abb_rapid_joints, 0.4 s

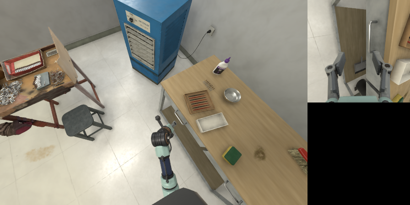R joints 13 -13 117 -27 -84 -23, 299 -177 144, 21 -51 -84, 8 -84 53, 60. Torso joints 260. Base. Camera 251 -24 868, 33 -15 -93, -43 -90 0
MoveAbsJ [13.3,-13.3,117.4,-26.6,-84.0,-23.4], vmax, fine, tool0;
g_MoveTo 60.1;
Set_torso [259.7];
Set_base [0.0,0.0,0.0];

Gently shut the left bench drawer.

Stop;
